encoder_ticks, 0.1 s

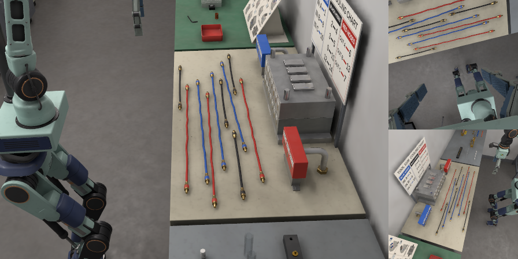R joints -35 4 -20 84 1 93 14, 417 107 442, 0 0 -100, 0 -100 0, 138. Torso joints 387. Base. Camera 545 -1323 1095, 2 79 -61, 100 -5 -3
1655,2089,1817,2999,2062,3106,2210,138,387,0,0,2048

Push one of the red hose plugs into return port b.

1656,2092,1817,2997,2063,3106,2210,138,387,17,14,2046
